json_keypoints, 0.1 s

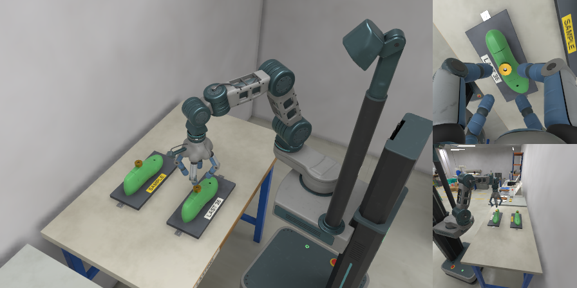R 385 337 191, 0 0 -100, 48 -88 0, 59, tips 0 -39 157, 39 0 158, 0 39 157, -39 0 157. Base. Camera -226 1066 1149, 45 -61 -66, -80 -61 2
{"arm": {"points": [385.3, 336.5, 310.7, 366.1, 371.8, 190.9, 403.8, 302.1, 190.5], "thumb": [0.0, -39.0, 157.2], "index": [39.1, 0.0, 157.7], "middle": [0.0, 39.3, 157.3], "ring": [-39.1, 0.0, 157.5]}, "base": [0.0, 0.0, 0.000]}

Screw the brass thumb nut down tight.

{"arm": {"points": [385.7, 337.3, 353.2, 366.3, 372.0, 233.3, 404.0, 302.2, 233.2], "thumb": [0.0, -39.6, 157.2], "index": [39.3, 0.0, 157.5], "middle": [0.0, 40.3, 157.3], "ring": [-39.5, 0.0, 157.5]}}
